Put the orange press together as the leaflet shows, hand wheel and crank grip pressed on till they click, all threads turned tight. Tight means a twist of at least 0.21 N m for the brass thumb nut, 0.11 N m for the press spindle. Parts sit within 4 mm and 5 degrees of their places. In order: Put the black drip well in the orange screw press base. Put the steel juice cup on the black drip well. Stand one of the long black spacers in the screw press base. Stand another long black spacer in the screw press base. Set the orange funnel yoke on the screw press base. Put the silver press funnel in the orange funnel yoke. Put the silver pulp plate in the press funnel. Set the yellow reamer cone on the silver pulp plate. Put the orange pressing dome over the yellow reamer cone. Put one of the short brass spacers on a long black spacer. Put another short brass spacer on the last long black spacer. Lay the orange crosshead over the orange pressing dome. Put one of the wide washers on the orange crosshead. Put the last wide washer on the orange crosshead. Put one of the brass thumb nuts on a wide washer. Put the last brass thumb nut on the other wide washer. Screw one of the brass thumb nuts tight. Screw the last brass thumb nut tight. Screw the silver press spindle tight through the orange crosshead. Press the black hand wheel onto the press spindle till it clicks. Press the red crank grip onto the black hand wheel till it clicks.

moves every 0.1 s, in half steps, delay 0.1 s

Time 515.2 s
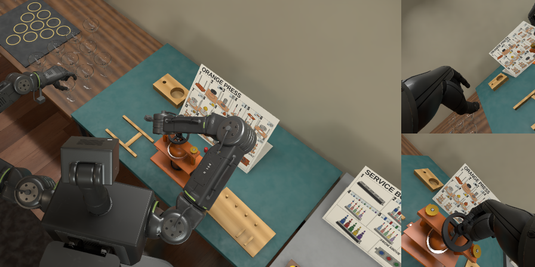C559 R496832455500600499562501578000t514541599i519547604m505546602r492536547l482535542e535751399 L393810491531591528433542439023t513485604i512436605m506464562r492466555l482467550e321779399

hold
Rt500500501i500496499m500499500r500501499l500500499
Rt500498501i499498499m500501500
R494498497t499491503i500503501m500506502r500499501l500500501 L496502496
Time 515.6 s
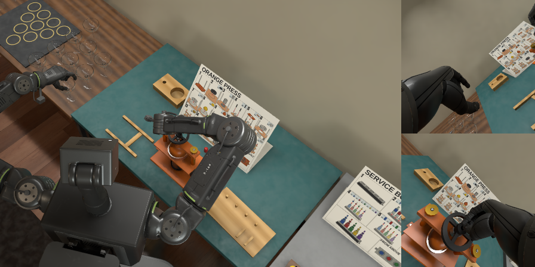C559 R496832455500600499562501578000t514541600i520547604m505544603r492536547l482535542e536751399 L393810491531591528433542439023t513485604i512436605m506464562r492466555l482467550e321779399

Rt499482504i501511501m501513502r500498505l501498506
Rt499479503i501514501m501515502r500498506l501498507
Rm500511501l500499504
hold
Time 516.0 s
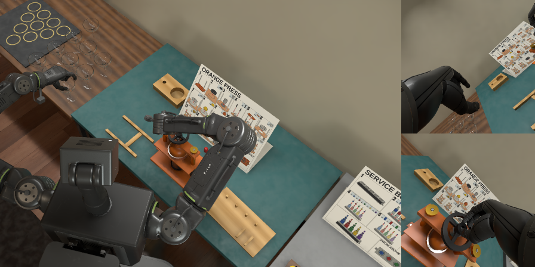C559 R496832454500600499562501578018t513525604i520556605m505556605r492535551l482533547e535751399 L393810491531591528433542439023t513485604i512436605m506464562r492466555l482467550e321779399

Rr500500502l500500501
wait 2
Rr500500502l500500501
hold
R498494498t500497500i500502500m500502500
R498476498
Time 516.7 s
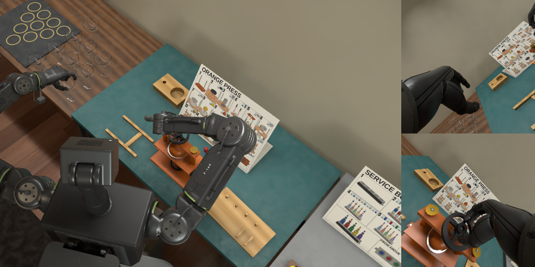C559 R496832454500600499562501578031t513518604i520561605m505561605r492534555l482533549e535751399 L393810491531591528433542439023t513485604i512436605m506464562r492466555l482467550e321779399

R496458504500496500500r500499500
R496444518500484500500
R495440537500472498500
R496442552500460500500
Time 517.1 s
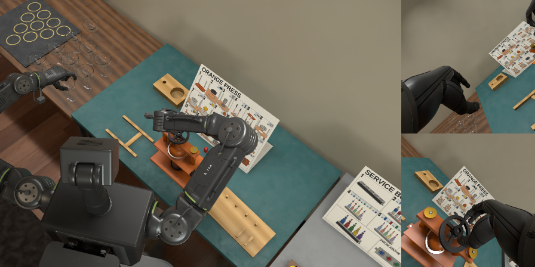C559 R496827455500600499560501580036t512515604i520563605m505563605r492534555l482533550e536749397 L393810491531591528433542439023t513485604i512436605m506464562r492466555l482467550e321779399

R503454560500454500500e523506484
R515472561502450500500
R533492557502448500500
R553518552502448500500
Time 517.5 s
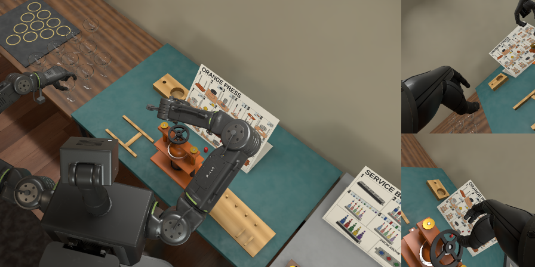C559 R497820464500600498542501591036t512515604i520563605m505563605r492533555l482533550e538748394 L393810491531591528433542439023t513485604i512436605m506464562r492466555l482467550e321779399

R568538546502448500500e563574483
R580552541502448500500e563586483
R582564539502448500500
R579572537502448500500
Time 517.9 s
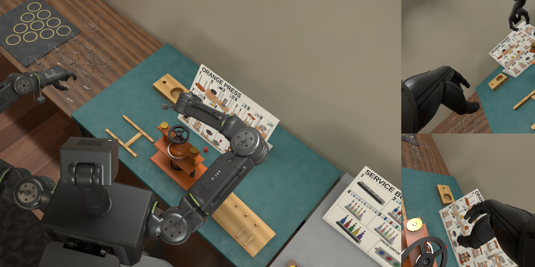C559 R505823472500600499515501599036t512515604i520563605m505563605r492533555l482533550e546755392 L393809491531591528433542439023t513485604i512436605m506464562r492466555l482467550e321779399

R573580536502448500500
R563590533502448500500
R555602527502448500500
R544612518502448500500
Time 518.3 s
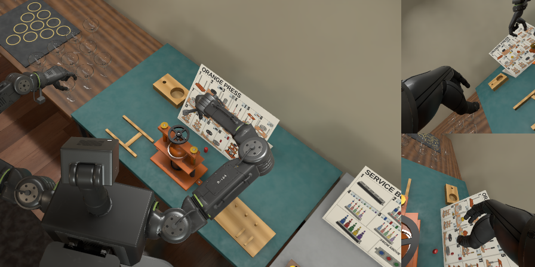C559 R517834478501600498488502599036t512515604i520563605m505563605r492533555l482533550e552766390 L393810491531591528433542439023t513485604i512436605m506464562r492466555l482467550e321779399

R535620507502448502500
R525630492502448500500
R518638478502448500500e491626511
R509644465502448500500e485628507
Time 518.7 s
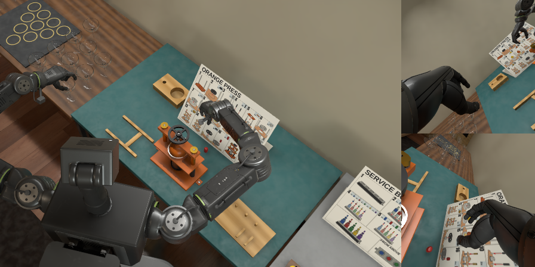C559 R524851481501600499461502592036t512515604i520563605m505563605r492533555l482533550e553780392 L393810491531591528433542439023t513485604i512436605m506464562r492466555l482467550e321779399

R505644459502450500500e476628506
R502640458502452500500e468628503
R501630460502456500500e458620508
R499608468502468500500e455602512
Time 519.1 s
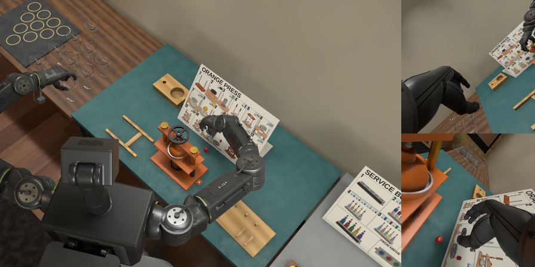C559 R526873477501600499438501578036t512515604i520563605m505563605r492533555l482533550e552797392 L393810491531591528433542439023t513485604i512436605m506464562r492466555l482467550e321779399

R496580476502480500500e457578512
R497548484502490500500e465552513
hold
hold
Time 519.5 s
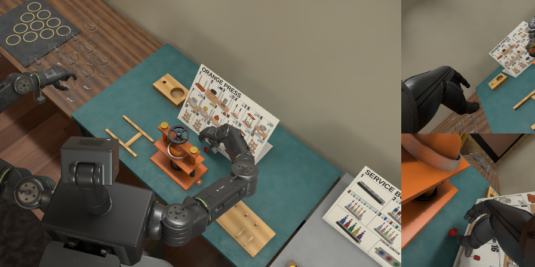C559 R526888473500600500427500569036t512515604i520563605m505563605r492533555l482533550e548808392 L393810491531591528433542439023t513485604i512436605m506464562r492466555l482467550e321779399

hold
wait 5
R498496496
hold
hold
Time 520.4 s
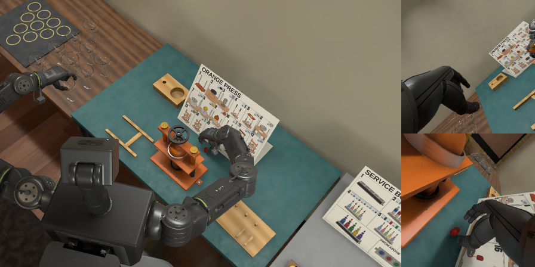C559 R526889473500600500427500568036t512515604i520563605m505563605r492533555l482533550e547809392 L393810491531591528433542439023t513485604i512436605m506464562r492466555l482467550e321779399

R496496496
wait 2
R496506494
R495518492t500506500i499497500m500497499l501500500
R493530493500498498500t500502501i500498500m500498500
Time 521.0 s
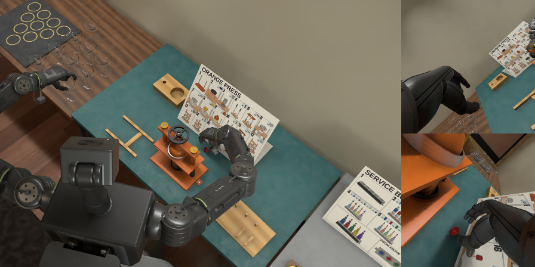C559 R527889473500600500427500568036t512515604i520563605m505563605r492533555l482533550e547809392 L393810491531591528433542439023t513485604i512436605m506464562r492466555l482467550e321779399

R493536491t500505500i499498500m500498500
R493536493t501512498i499494499m500494499r500501498l500500499
R495532492t500499500i500499500m500499500r500501500l500499501
R493522493t500497500m500501500r500500501
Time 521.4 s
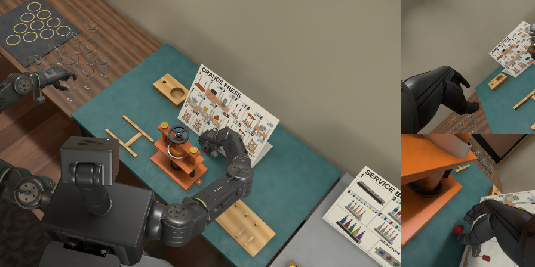C559 R526894473500600500426500568026t513521604i519560605m505560605r492534555l482533549e545812393 L393810491531591528433542439023t513485604i512436605m506464562r492466555l482467550e321779399

hold
hold
hold
hold
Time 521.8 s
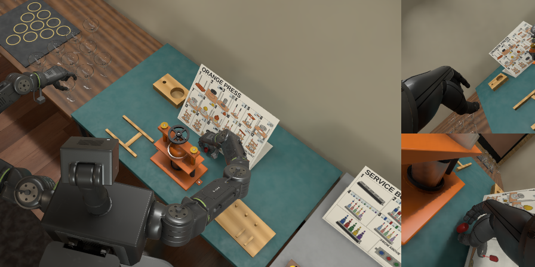C559 R526897473500600500426500568029t513519604i520560605m505561605r492534556l482532551e543815393 L393810491531591528433542439023t513485604i512436605m506464562r492466555l482467550e321779399

Rt500502500i500498500m500498500
Rt500504500i500496500m500496500
Ri500496500m500496500
Rt500503500i500496500m500496500
Rt500503500i500496500m500496500
Ri500496500m500496500
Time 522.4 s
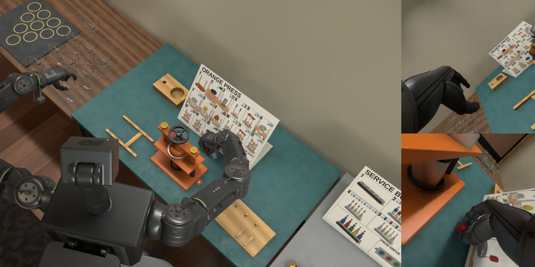C559 R526897473500600500426500568021t513522604i520556605m505556605r492534556l482532551e543815393 L393810491531591528433542439023t513485604i512436605m506464562r492466555l482467550e321779399

Rt500503500i500496500m500496500
Rt500503500i500495500m500496500
Rt500503500i500495500m500496500
Rt500498500i499500500m500495500
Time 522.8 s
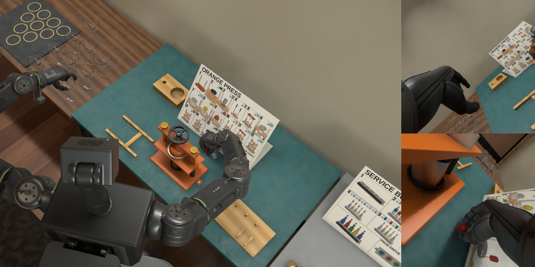C559 R526897473500600500426500568014t513525604i520552605m505551605r492534556l482532551e543815393 L393810491531591528433542439023t513485604i512436605m506464562r492466555l482467550e321779399

Ri500501499m500495500
Rt500503499i500497499m500500499
Rt501511498i500494499m500500499r500500498l500501498
Rm500500499l501500498
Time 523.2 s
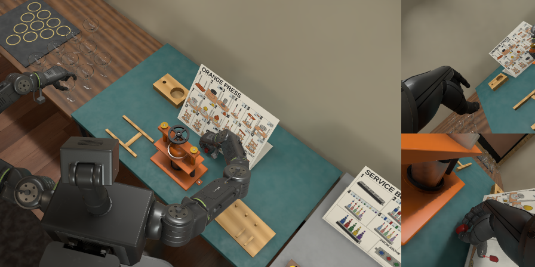C559 R526897473500600500426500568014t513523604i520551605m505548605r492534556l482532551e543815393 L393810491531591528433542439023t513485604i512436605m506464562r492466555l482467550e321779399

Ri499495499m500497499r500500497l501500498
Rt501509498i498494498m500496498l501500498
Rr500500498l500500498
Rr500500498l500500498
